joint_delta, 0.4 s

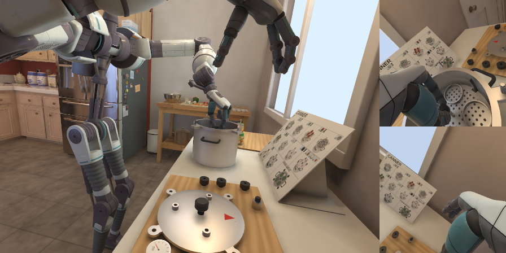R joints 67 64 -34 102 68 -85 20, 688 -436 1267, -1 0 -100, 99 12 -1, 119, tips 21 -14 152, 34 129 154, 9 130 155. L joints 111 27 -121 114 47 -49 82, 622 -53 1023, 1 0 -100, -90 44 -1, 5, tips 22 -40 153, 25 -74 155, 9 -56 78. Torso joints 561. Base. Camera 646 -895 1213, -18 96 -24, 98 20 8

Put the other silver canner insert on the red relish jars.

R501500500500500499500500t500500500m499500500 L499497494498490504509495t503485496i502515495m500500500 B500500500
